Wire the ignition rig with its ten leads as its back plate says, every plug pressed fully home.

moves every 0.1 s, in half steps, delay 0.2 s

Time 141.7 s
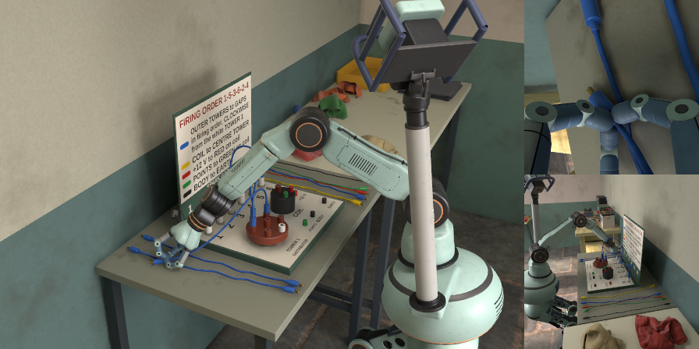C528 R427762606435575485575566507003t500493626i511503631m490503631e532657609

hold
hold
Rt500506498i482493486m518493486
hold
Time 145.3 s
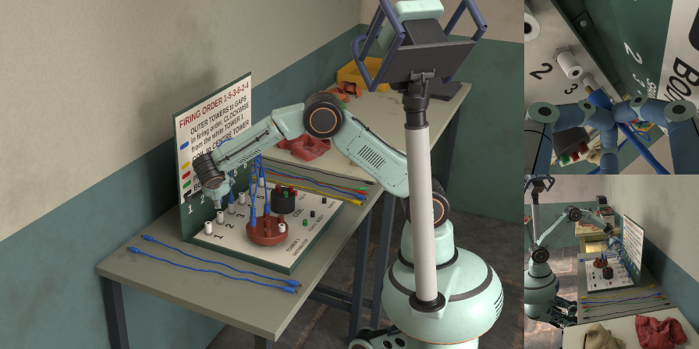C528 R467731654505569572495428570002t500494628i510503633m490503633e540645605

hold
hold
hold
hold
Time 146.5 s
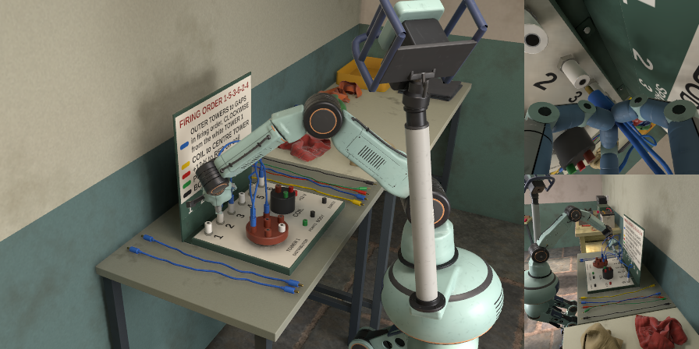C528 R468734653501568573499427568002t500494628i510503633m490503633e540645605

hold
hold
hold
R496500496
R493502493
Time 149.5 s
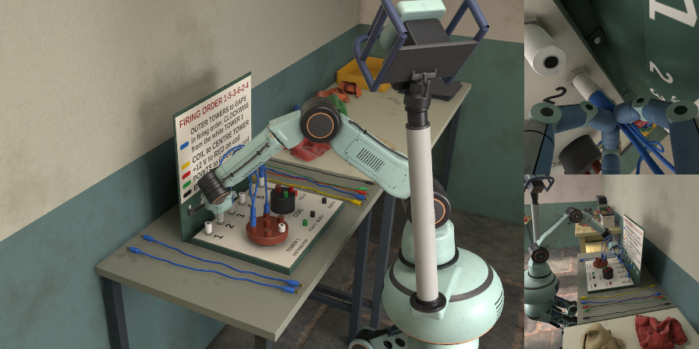C528 R467740652500567574500426567002t500496627i510505633m489505633e538648604

R499496504
R500494503
hold
hold
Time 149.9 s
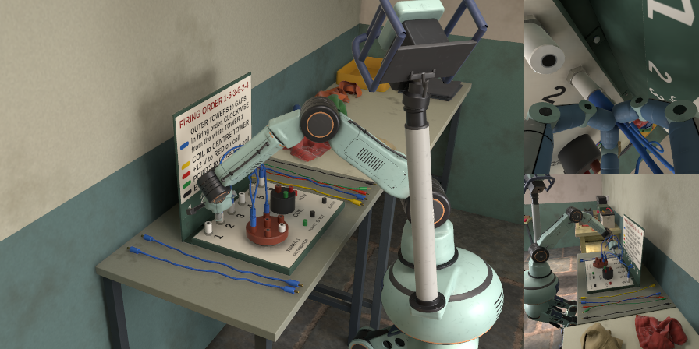C528 R467740652501567574500426567002t500495627i510503633m490504633e538647605

Rt500506498i482493486
Rt500502500i487496490m513496490
Rt500494503i497502496m503501496
Rt500489504i504506499m496506499
Rt500488504i505507499m495507499
R500502500t500489505i506506501m494507501
Rt500492504i503502501m497503501
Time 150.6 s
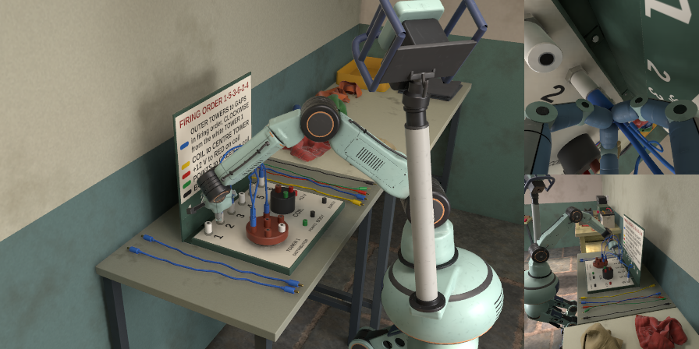C528 R467740653501567574500426567004t500492629i510503632m490503633e538647605

Rt500498501m499500500
Rt500502499m500499500
hold
hold
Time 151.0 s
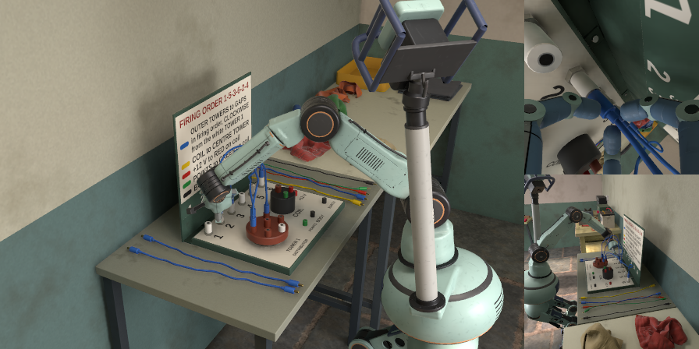C528 R467740653501567574500426567021t500481633i515509633m484509633e538647605

R500488486t500492500i507504500m493504500
R500474469t500490500
R496458446t500493500
R497444428t500498500
R506432416497502500500t500501500
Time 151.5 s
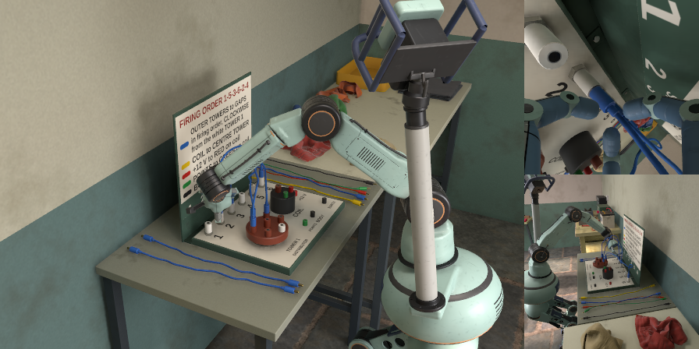C528 R467737649500567574500426567031t500476633i520512633m480511632e539646603

R518422415496504501500
R540410436492506503500
R560402455486508503500
R576400476482510505500
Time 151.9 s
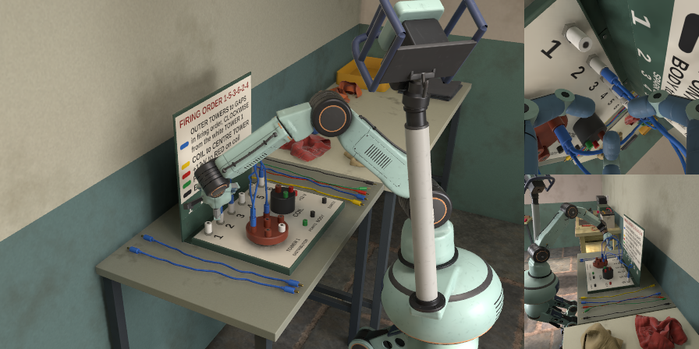C528 R468725635501568573501427568036t500474633i522513633m478513633e544639597

R585404493479512505500
R595418511477514503500
R604436528477514503500
R610456545479516505500
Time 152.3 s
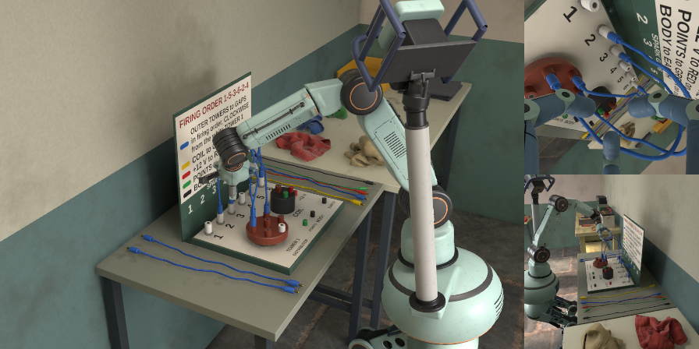C528 R484702626502577564508436577036t500474633i522513633m478513633e563624598

R611472558480516503500
R610484568479514502500
R607492573479514502500
R609496575479516502500
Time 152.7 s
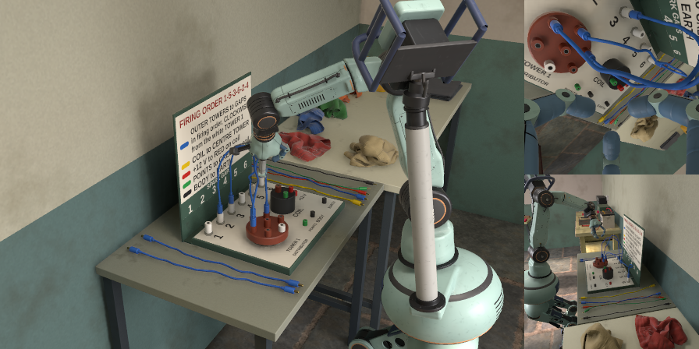C528 R507693634505586551518449584036t500474633i522513633m478513633e587614603

R607500573480516500500
R603510572482514499500
R602520573482516499500
R600530575482516499500
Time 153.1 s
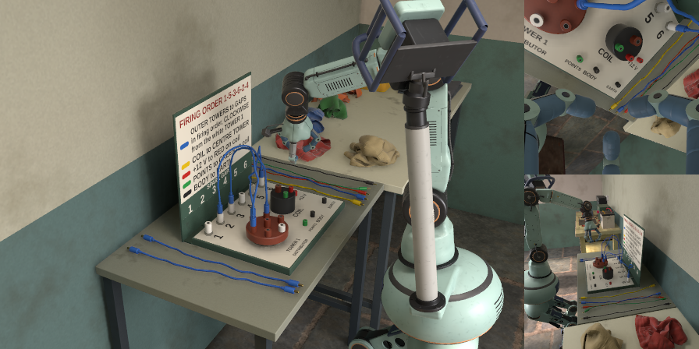C528 R527692647507593537527462589036t500474633i522513633m478513633e605611601

R597540575482516499500
R592552575480516497500
R587562574482514496500
R585568574482514496500
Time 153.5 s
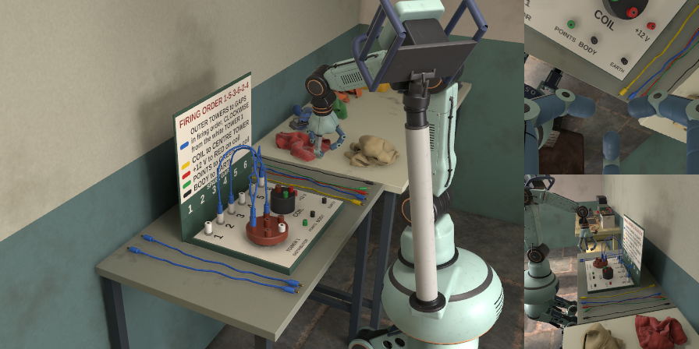C528 R552698664510597520538477590036t500474633i522513633m478513633e606611595

R585570571482516496500
R580574572483516495500
R577580572483514495500
R570586571483514495500
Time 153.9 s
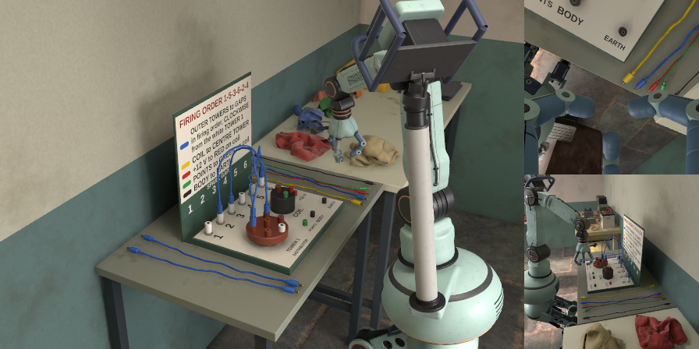C528 R570712679513599504548490587036t500474633i522513633m478513633e596612605

R562592568483514495500
R552596561487512496500
R542598555491508494500
R529590539496504496500
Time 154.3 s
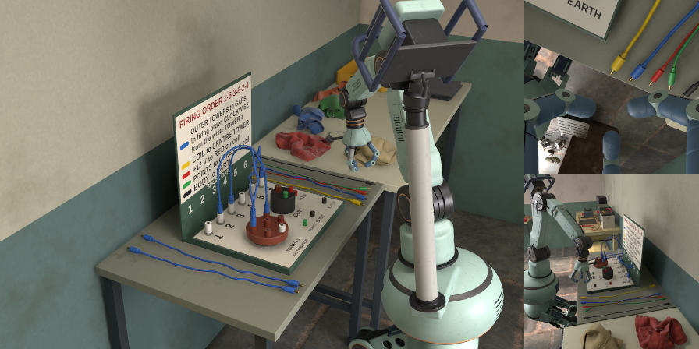C528 R585730693516598488557501582036t500474633i522513633m478513633e590620630

R517582525
R507566510
R500546500
R499524499
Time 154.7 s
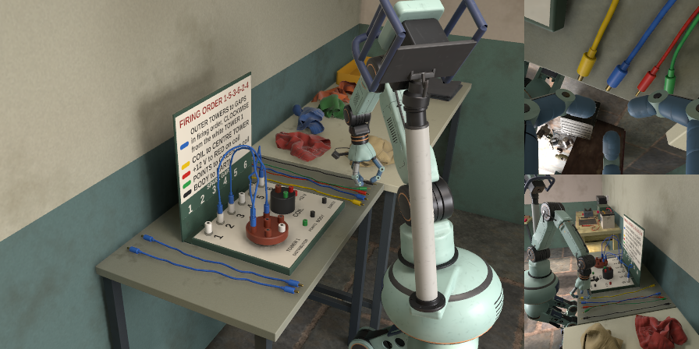C528 R593749702517597483561503579036t500474633i522513633m478513633e589630648

R499508499
hold
hold
R493512504500502500500
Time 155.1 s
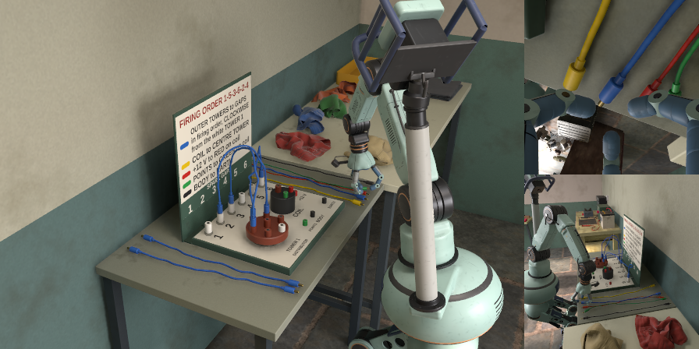C528 R593755702517597483560503580036t500474633i522513633m478513633e588633651

R486526506
R487532507
R494530503
R497518500
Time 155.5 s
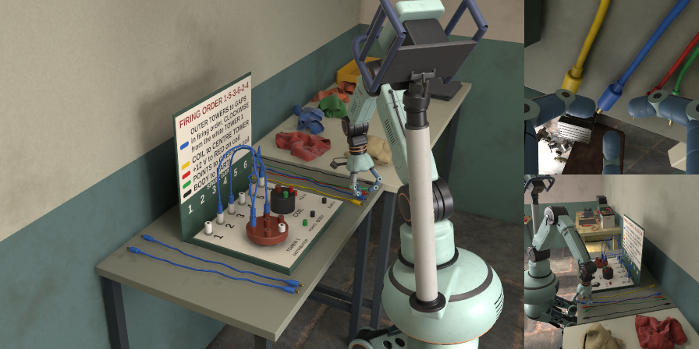C528 R591758703517597483561503579036t500474633i522513633m478513633e587635653

hold
hold
hold
R501506499
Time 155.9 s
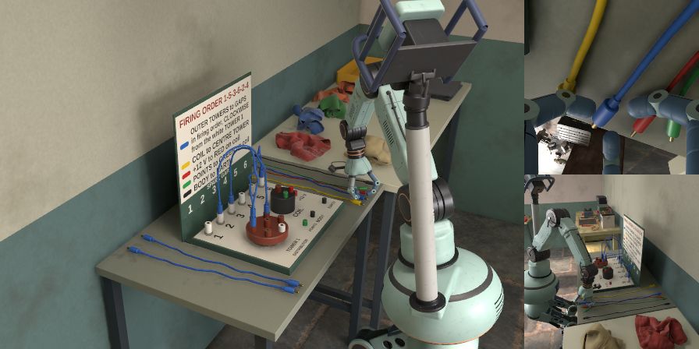C528 R590761703517597483561504579035t500475632i522513633m478513633e586637655

Rt500505501i496497500m504498500
R500502500
R500500500i496497500m504498500
Rt500503500i495498500m504497500
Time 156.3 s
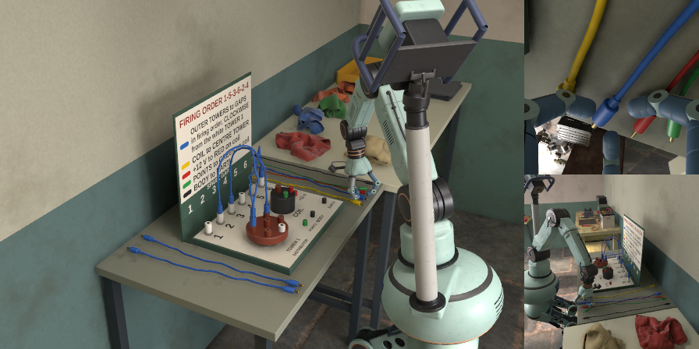C528 R590761703516597483561504579034t500476632i522513633m478513633e586637655

R501502499t500503500i495498500m504497500
R500504500t500503500i495498500m504498500
Rt500504500i495497500m505498500
Rt500498500i495497500m500500499
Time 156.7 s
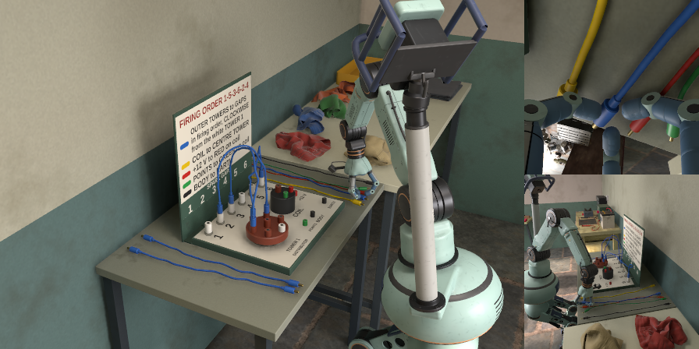C528 R590761703517597483561503579024t500480633i517510633m482510633e586637655

Ri498499500m499500500
Rt500502498i497498497m502497498
Rt500504498m504497498
Rt500503499m503498499
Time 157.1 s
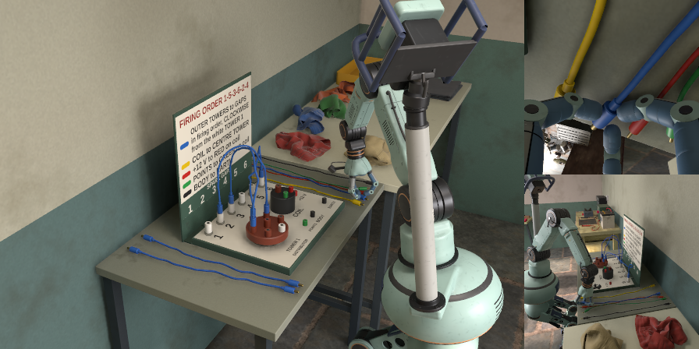C528 R590762703517597483561503579018t500481633i512507633m485509632e586637655

Ri499499499
Rt500503499
Ri498499499
R500500500t500504498m502497499
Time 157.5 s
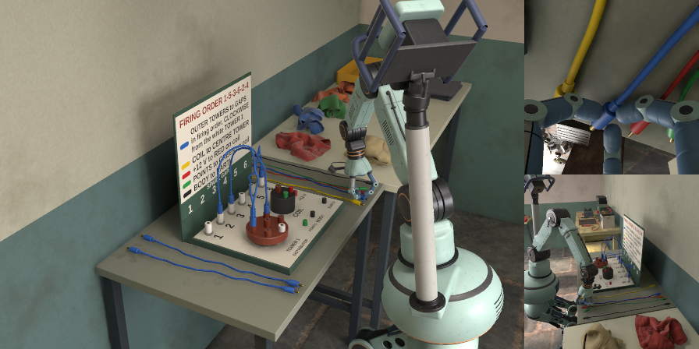C528 R590762703517597483561503579016t500481633i512507632m487509632e586637655

R500486500t500505497i496497497m503496497
R501466499m504496497
R504442496t500506497i496496497m504496497
R507424493499500501500
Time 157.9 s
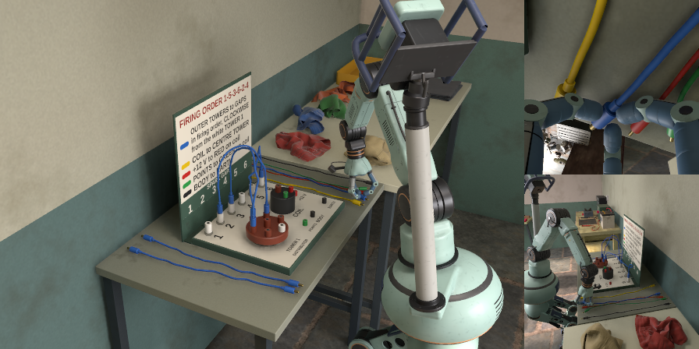C528 R590761703517597483561503579016t500482633i511507632m487509632e586636655

R515412487494496506500i496495497m501499500
R524402484493490510500t500506497
R529396478489484517500t500506496i495494496
R534388474485480524500m501500501
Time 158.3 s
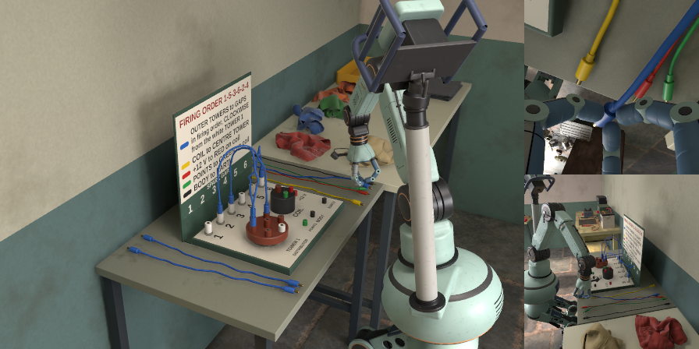C528 R591748702516597483561504579011t500483632i510508632m490506629e589629646

R536384474485476530500i496493496
R538380473485474533500
R535382470486474534500t500504499i496498498m504497498
R528384466486474537500m504497497
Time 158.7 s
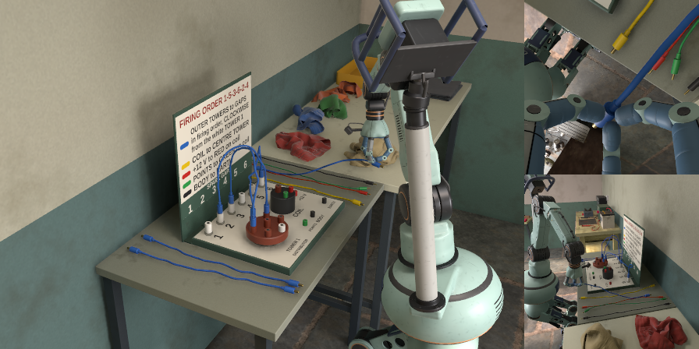C528 R597724697504597476548519586010t500484632i509507631m490506630e596620634

R499400452489474537500t500501503i499501504m502499502
R464420437491476538500t500501503
R428460430491476538500t500502502i498500503m502499502
R437490453495484528500t500504501i497499501m504498501
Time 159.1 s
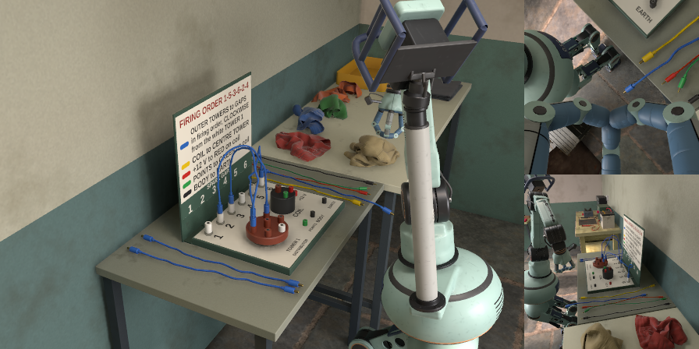C528 R603699689484593467524536590001t500490630i506503629m493504629e600616626

R471504483t500505500
Rt500505499
Rt500503497i495497496m505497496
Rt500503497i494497496
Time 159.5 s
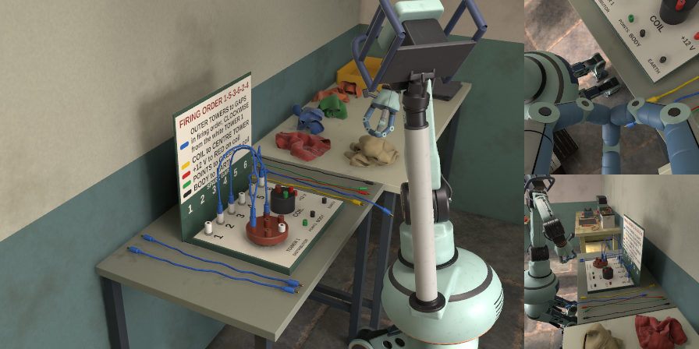C528 R591691677469587461502542591000t500492634i506503634m493504634e599614619

Rm505497496
R500500500
hold
R510502507t500501498i497498497m503499497
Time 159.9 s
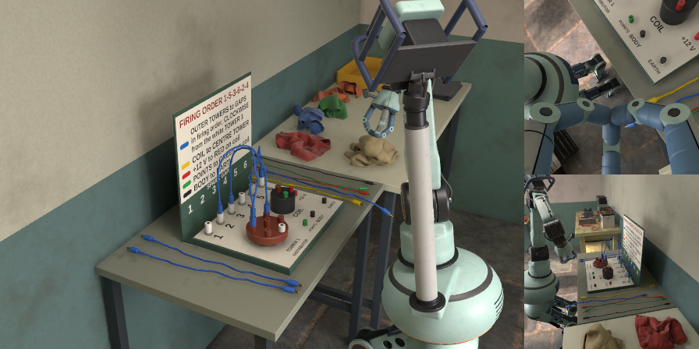C528 R591692677469586461502542591000t500492633i506503634m493504634e599614619

R524508518t500493500i506503499m495503499
R539528526499500499500t500485500i515508499m486508499
R549556528497502494500t500484501i516510499m485509499
R551584522496510487500t500489500i512507500
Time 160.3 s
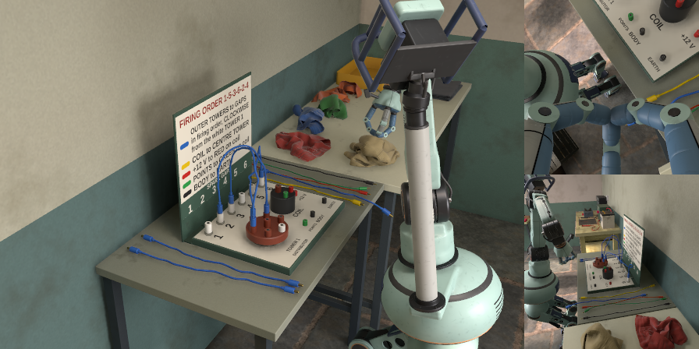C528 R593692678469586461502542591000t500491633i506503633m493504634e599615621

R548604516494518477500t500495499
R544618509500522472500
R538620504508524472500
R535620501522528474500
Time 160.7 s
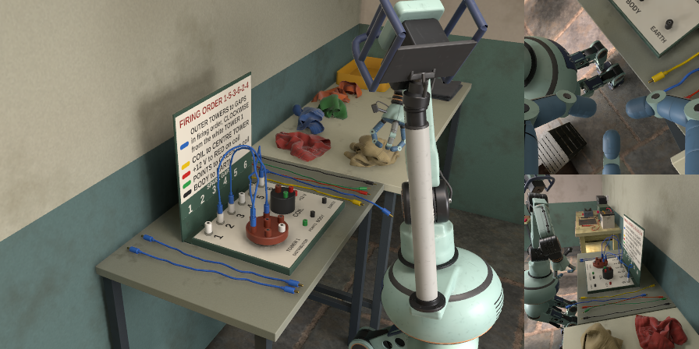C528 R603706684472587459510545589033t500475633i521512632m479512632e602619633

R533622501535530475500
R527616498545530477500
R520610497551528482500
R513598498544522487500
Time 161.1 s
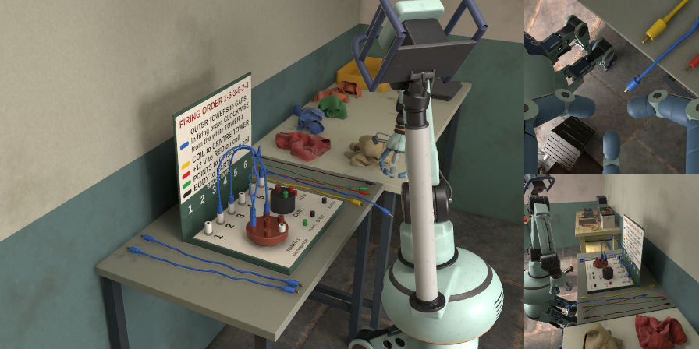C528 R612732685483594472535533588036t500474632i522513632m478513632e603620637

R507590501528514491500
R500572503514506494500
R493554502
R493532499
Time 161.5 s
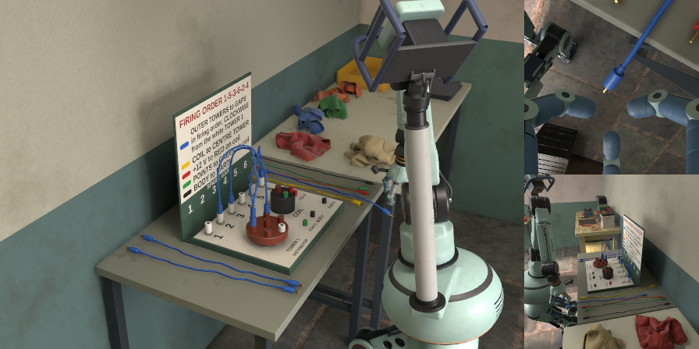C528 R616758686492600506553500585036t500474632i522513632m478513632e603622640

hold
R499502501
R499500501
hold
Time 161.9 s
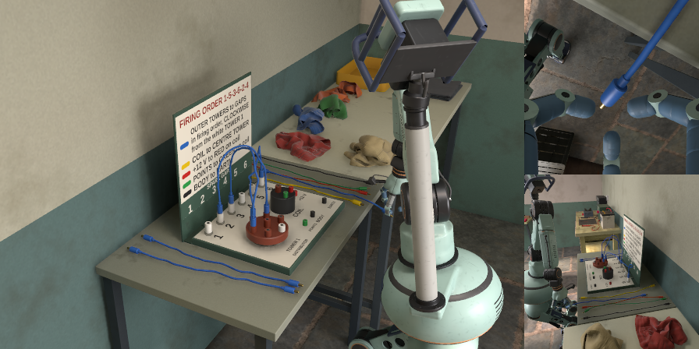C528 R615766686493599508554497584036t500474632i522513632m478513632e602626646

hold
R485504507
R472512515500502500500
R476520513
R485524510
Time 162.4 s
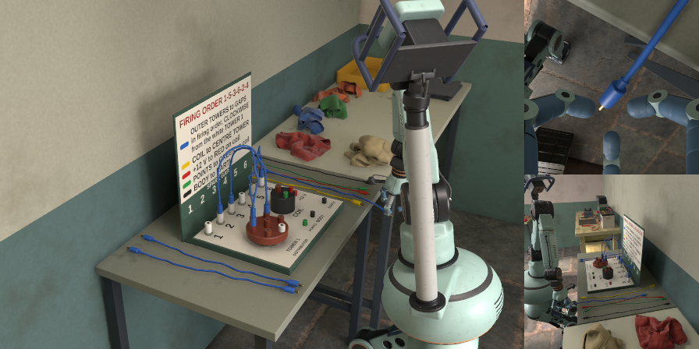C528 R614766687493599508554497584036t500474632i522513632m478513632e602626646

R493516504
hold
hold
hold
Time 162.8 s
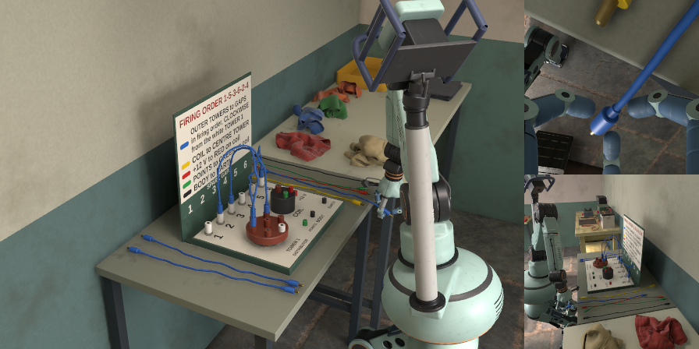C528 R610771689493599508555497584036t500474632i522513632m478513632e600629650

Rt500506500i496498500m504498500
hold
Ri496498500m504498500
Rt500503500i496498500m504497500
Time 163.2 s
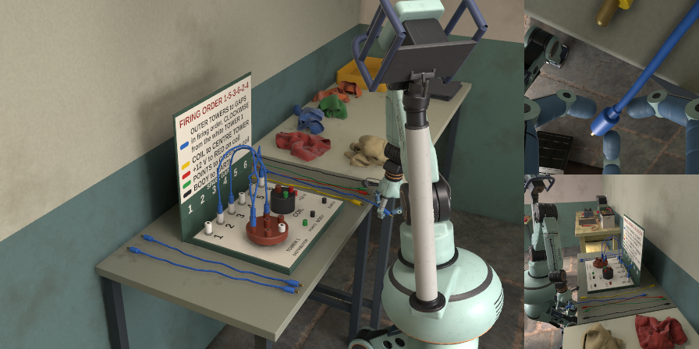C528 R610771689493599508555497584032t500477632i521512632m479512632e600629650

Rt500503500i496498500m504497500
Rt500500501i496498500m502499500
Rt500498500i496498500m499500500
Ri496498500
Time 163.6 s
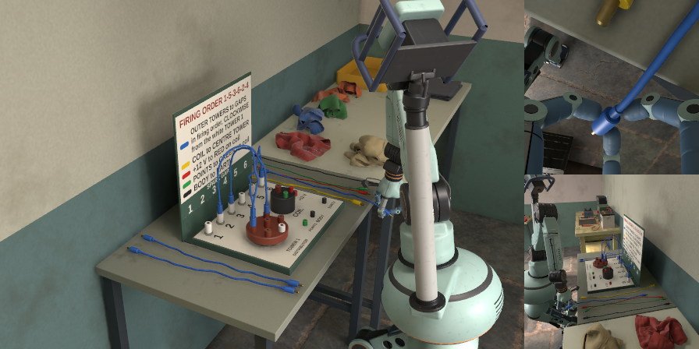C528 R610771689493599508555497584023t500481633i516509633m483510633e600629650

Ri496497500
Ri496497500
Ri496497500
Rt500503499i498499499m503499499
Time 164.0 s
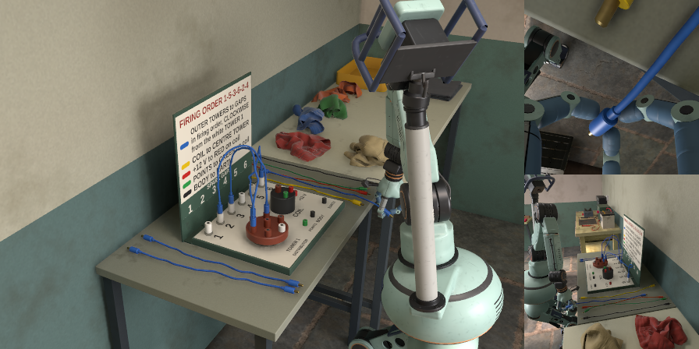C528 R610771689493599508555497584022t500479633i513507633m482510633e600629650

Ri499499498m504498498
Rt500504498i499499498
Rt500503499
hold
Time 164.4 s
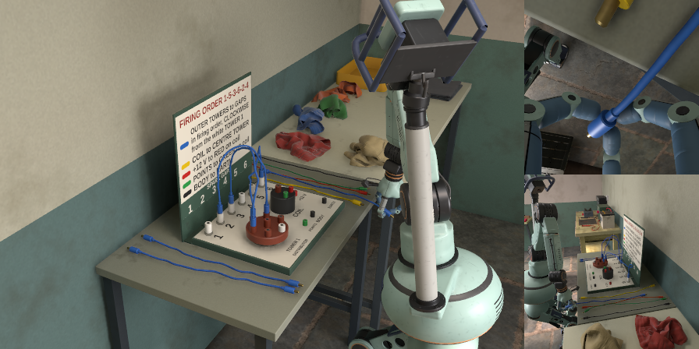C528 R610771689493599508555497584018t500480633i510506632m484509632e600629650

hold
Rt500503499i498498499m502499499
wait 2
R500482500t500504498i497497497m503497498
R499460501i497496497
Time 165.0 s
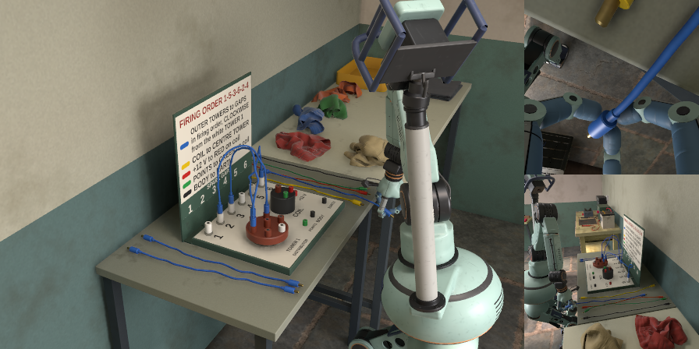C528 R610771689493599508555497584017t500481633i510507632m485509631e600629650

R497438500t500505498i496496497m503497499
R496422501
R497408503497496503500i497496498
R496400504496492504500t500505497i496495497m503497498
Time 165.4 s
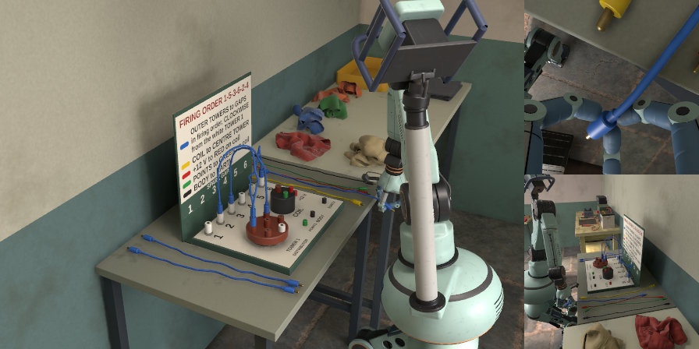C528 R609765689493599508555497584015t500481633i509506632m487508631e600625643

R494388506492486509500t500506497i496494497m503497498
R492382506489480514500t500506496
R492376506489476517500
R492372509488472519500
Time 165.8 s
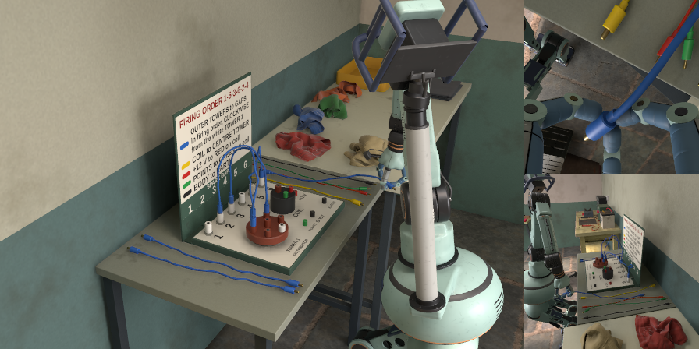C528 R608741690490599505550501587013t500481633i508506631m488508631e599617627

R490372507488470521500
R487376504489472523500
R476376499489472526500
R462384491491472527500i498493497
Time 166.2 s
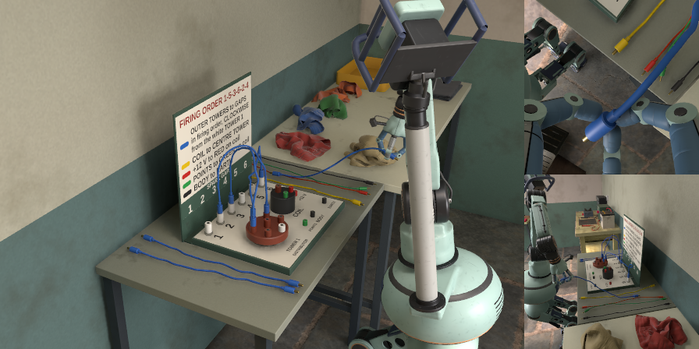C528 R606713690477597494531513594012t500481632i508506632m488507631e600614619

R435410473492472528500
R412440456495474528500
R394470445495474531500
R387494441495474531500
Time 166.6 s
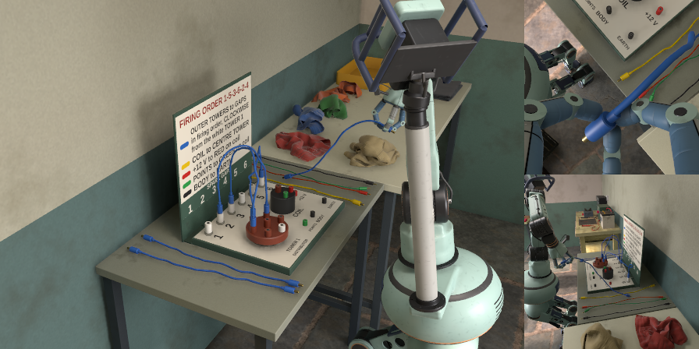C528 R600691688465592483512522597012t500481632i508506632m488507630e600614616

R387514441496476533500
R390522441498478534500
R390526441498478534500
R389530439499478535500
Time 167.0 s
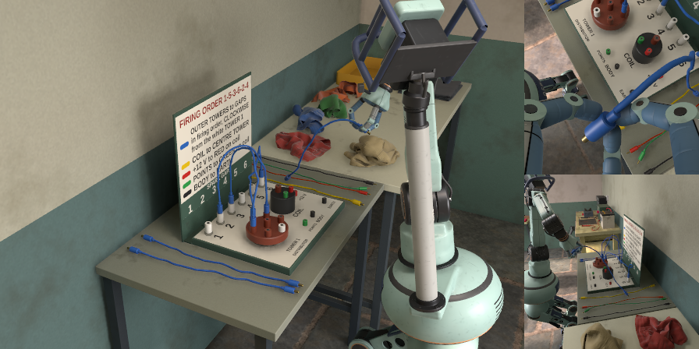C528 R574687674449581471486525596012t500481632i508506632m488507630e597613609

R390530438501482537500
R392534437502482538500t500507496m501498499
R399542438502484538500
R399554438502484538500
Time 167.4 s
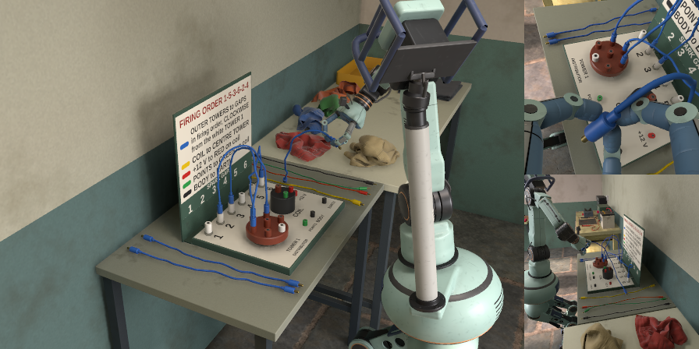C528 R550692661436567461465520592012t500481632i508506632m488507630e596612607

R404566443502486538500
R413578449503488537500
R424586457505492530500t500507498i494496496m505497498
R436588463503496523500
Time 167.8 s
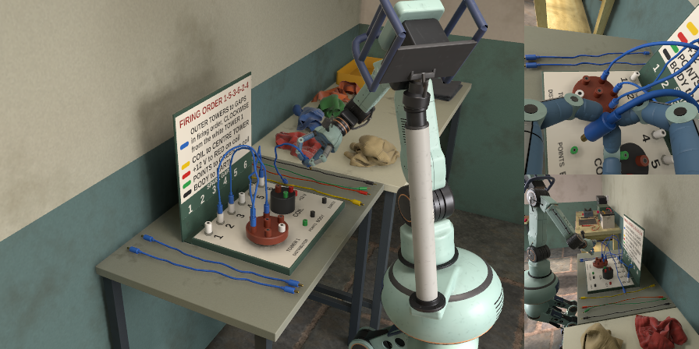C528 R531700649427551454451509587012t500482632i508506632m488507631e593614614

R456586474503498514500
R473580485502500507500
R489564495t500507496i495494496m505496497
R497548497
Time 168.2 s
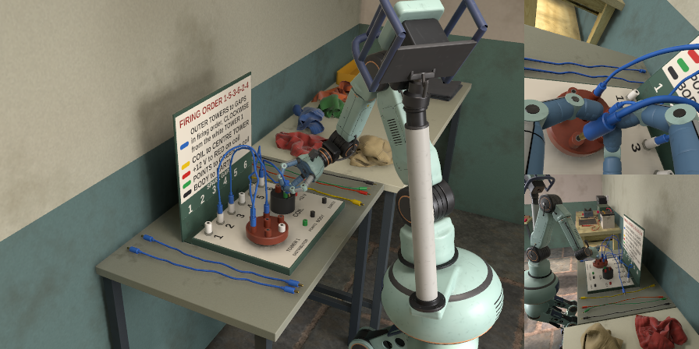C528 R516717640422537450445497584011t500482633i506507631m489507631e582622629

R500526500i496494497m503497498
R500510500t500506497i498495498m502498499
hold
hold
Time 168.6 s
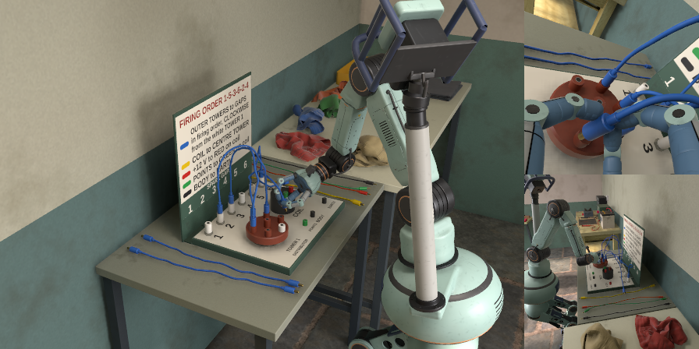C528 R514730638421535450446496584010t500482633i505506631m490507631e576628637

R499500499506500503500i497495498
R497500497511498508500
R496500496513498513500
R494502497514498514500
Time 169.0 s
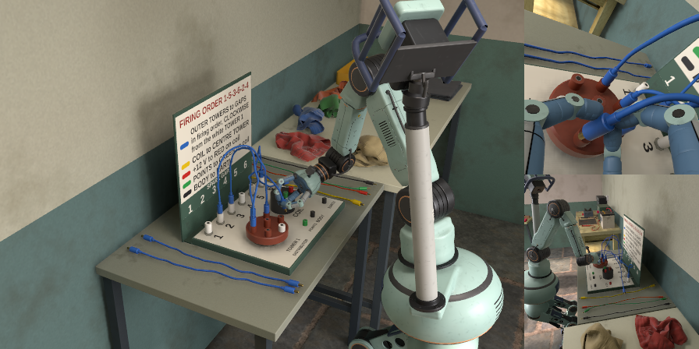C528 R514730638421536451446495584010t500482634i505507631m490507631e576628637

R494502497517498514500
R497502497516498512500
R497502497513498513500
R496502499510498510500
